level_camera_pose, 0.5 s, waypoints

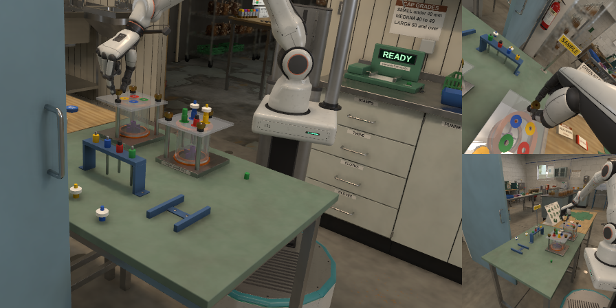R -338 418 1535, -2 100 1, -60 0 -80, 10, tips 21 45 176, 22 89 178, 10 64 89, -15 61 80, -31 59 73. Base. Camera 611, 4 37 93, 99 -11 0
R415604634498600501440500420010t500500500i500500500m500500500r500500500l500500500 B500500500

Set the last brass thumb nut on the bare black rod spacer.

R415607634498600501440500420000t501509498i501491498r500500499l501500501
